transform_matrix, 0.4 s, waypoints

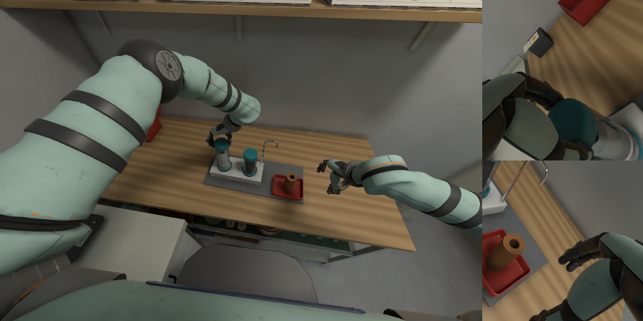R 385 -235 214, 0 0 -100, 99 14 0, 67, tips 12 -1 104, 18 78 106, 4 79 105. L 525 135 198, 0 0 -100, 4 -100 0, 49, tips 14 -7 105, 17 -69 105, 3 -69 105. Base. Head 6 50. Camera 90 6 666, 61 7 -79, 10 -99 -1
right matrix: -0.136 0.991 -0.001 0.385 0.991 0.136 -0.005 -0.235 -0.005 -0.002 -1.000 0.214; gripper: 0.067; thumb: 0.012 -0.001 0.104; index: 0.018 0.078 0.106; middle: 0.004 0.079 0.105
left matrix: 0.999 0.035 0.001 0.525 0.035 -0.999 -0.001 0.135 0.001 0.001 -1.000 0.198; gripper: 0.049; thumb: 0.014 -0.007 0.105; index: 0.017 -0.069 0.105; middle: 0.003 -0.069 0.105
base: 0.000 0.000 0.000
head: 0.104 0.873

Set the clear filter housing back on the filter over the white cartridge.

right matrix: -0.136 0.991 -0.001 0.385 0.991 0.136 -0.005 -0.234 -0.005 -0.002 -1.000 0.214; gripper: 0.066; index: 0.018 0.079 0.106; middle: 0.004 0.078 0.105
left matrix: 0.995 0.099 0.001 0.525 0.099 -0.995 0.001 0.135 0.001 -0.001 -1.000 0.182; gripper: 0.035; thumb: 0.016 -0.044 0.095; index: 0.017 -0.046 0.100; middle: 0.004 -0.057 0.103
